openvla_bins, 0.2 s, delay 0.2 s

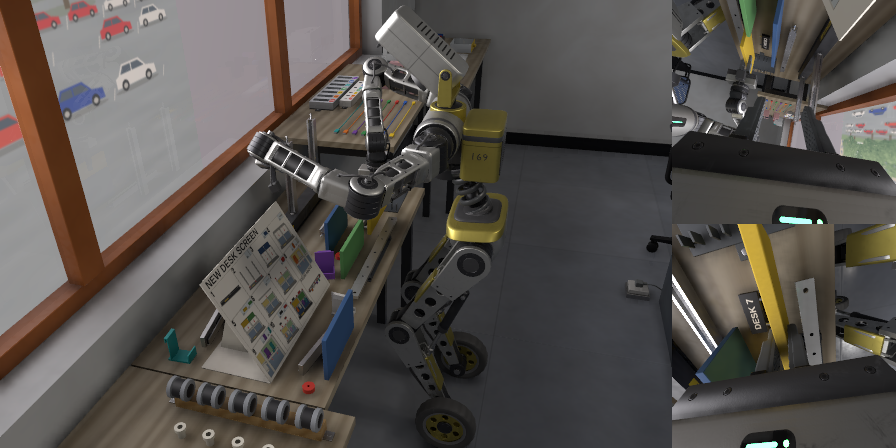R 138 -79 2045, 5 87 50, 95 12 -30, 11. L -123 -151 1686, 27 18 95, -95 -12 29, 48. Base. Camera 1055, -4 -87 -50

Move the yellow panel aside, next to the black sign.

128 133 131 128 128 128 1 128 128 128 128 128 128 111 128 128 128
